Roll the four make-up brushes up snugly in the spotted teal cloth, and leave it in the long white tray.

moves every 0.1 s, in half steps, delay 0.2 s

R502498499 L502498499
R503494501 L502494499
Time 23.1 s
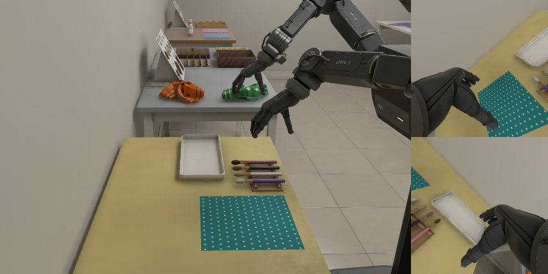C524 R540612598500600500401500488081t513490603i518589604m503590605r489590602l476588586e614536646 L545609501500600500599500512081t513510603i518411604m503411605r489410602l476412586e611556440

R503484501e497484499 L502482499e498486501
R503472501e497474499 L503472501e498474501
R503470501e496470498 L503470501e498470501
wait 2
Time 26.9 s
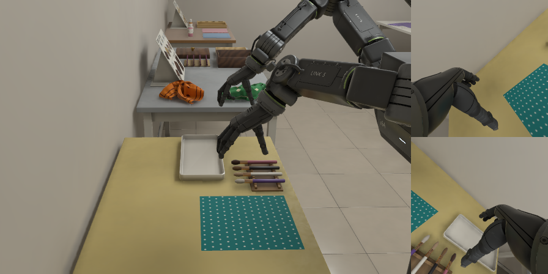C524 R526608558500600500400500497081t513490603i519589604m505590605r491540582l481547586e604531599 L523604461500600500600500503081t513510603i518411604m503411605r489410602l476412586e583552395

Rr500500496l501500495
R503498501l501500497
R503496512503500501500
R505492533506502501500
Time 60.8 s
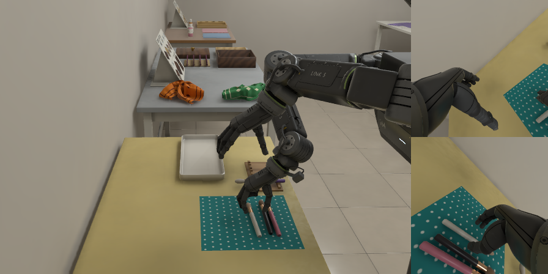C524 R536658489499600500400499496040t513513605i520565606m505565605r491534554l482533549e558581557 L523605460500600500600500503081t513510603i518411604m503411605r489410602l476412586e583552395

R511486536499454498500e520488571
R510494534500450500500l500500501
R512496540500448500500
R514496548500446500500
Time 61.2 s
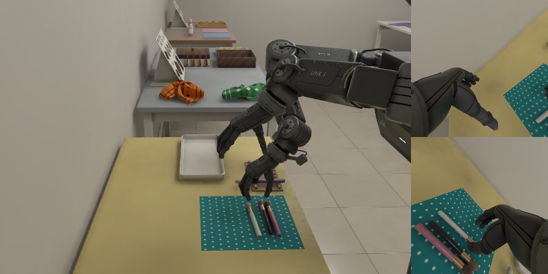C524 R537654496500600500403500477040t513513605i520566606m505566605r491534555l482533549e560575568 L523604461500600500600500503081t513510603i518411604m503411605r489410602l476412586e583552395

R517496556500446500500
R518496560500448500500
R518496560500448500500e546494582
R518498560499448498500e549504580
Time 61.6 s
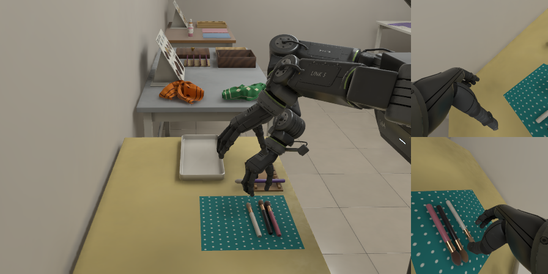C524 R539653503499600500413500451040t513513605i520566606m505566605r491534555l482533550e565573579 L523604461500600500600500503081t513510603i518411604m503411605r489410602l476412586e583552395

R518498560499448498500e553510578
R519498562499448498500e552502569
R519498562500446500500e548490559
R518496560500446500500e543480548
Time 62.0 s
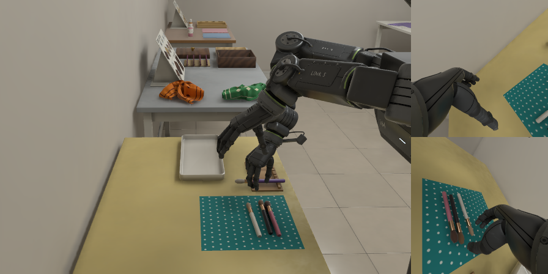C524 R542653514500600500432500426040t513513605i520566606m505566605r491534555l482533550e574573595 L523605461500600500600500503081t513510603i518411604m503411605r489410602l476412586e583552395

R516496558500448500500e537478535
R516496558500448500500e537488535
R514496558500448500500e541514540
R515496557498448501500e545538544
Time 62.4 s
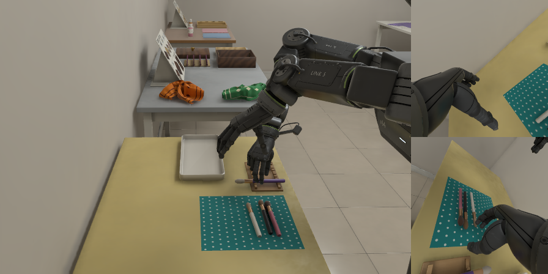C524 R544653522500600500453500412040t513513605i520566606m505566605r491534555l482533550e579571601 L523605461500600500600500503081t513510603i518411604m503411605r489410602l476412586e583552395

R515496550498446501500e543550541
R516498542498446501500e533548529
R513500539498448501500
R514508536500456500500
